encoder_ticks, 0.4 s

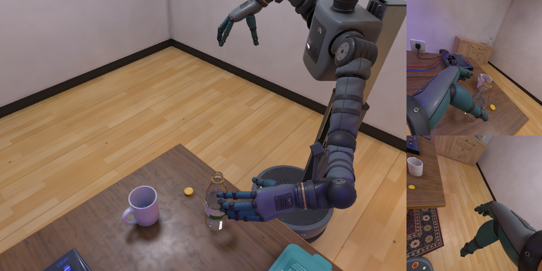R joints 126 14 -88 105 -90 92 -89, 378 30 354, 0 0 -100, 100 0 0, 96, tips 15 -12 123, 21 106 124, 4 106 125, -13 107 122, -28 104 102. L joints 16 42 57 66 75 -81 -3, 420 520 200, 57 -63 -52, -80 -58 -18, 96, tips 15 12 123, 21 -106 124, 4 -106 125, -13 -107 122, -28 -104 102. Torso joints 692. Camera 522 954 769, -2 -74 -67, -100 3 0
3483,2204,1041,3242,1021,3093,1035,96,15,-12,123,21,106,124,4,106,125,-13,107,122,-28,104,102,2226,2530,2693,2799,2899,1125,2009,96,15,12,123,21,-106,124,4,-106,125,-13,-107,122,-28,-104,102,692

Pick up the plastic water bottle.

3483,2203,1041,3241,1020,3093,1035,96,15,-12,123,21,106,124,4,106,125,-13,107,122,-28,104,102,2228,2460,2774,2701,2941,1176,1974,96,15,12,123,21,-106,124,4,-106,125,-13,-107,122,-28,-104,102,692
